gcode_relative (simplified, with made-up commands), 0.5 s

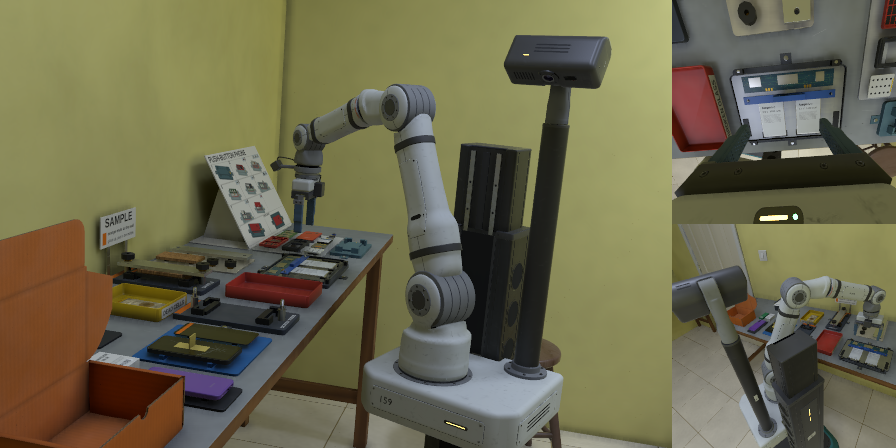R -100 -483 134, 0 -1 -100, -93 -37 0, 100. Base. Camera 1365 635 502, -81 -56 -19, -58 81 7

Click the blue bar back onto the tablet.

M2
